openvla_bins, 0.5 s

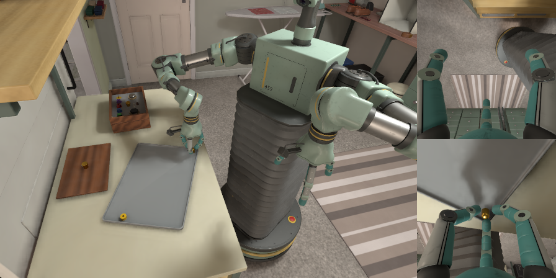R -73 38 1065, -3 75 66, 9 -66 75, 25, tips 0 -21 146, 18 10 147, -17 10 146. L 263 106 684, -3 75 66, -69 -49 53, 142, tips 0 82 147, 71 -41 147, -71 -41 147. Base. Camera 764, 3 -75 -66

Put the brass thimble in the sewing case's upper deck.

122 132 128 128 128 128 45 128 128 128 128 128 128 128 128 128 128 128 128 128 128 128 255 128 128 128 128 128 128 128 128 128 128 128 128
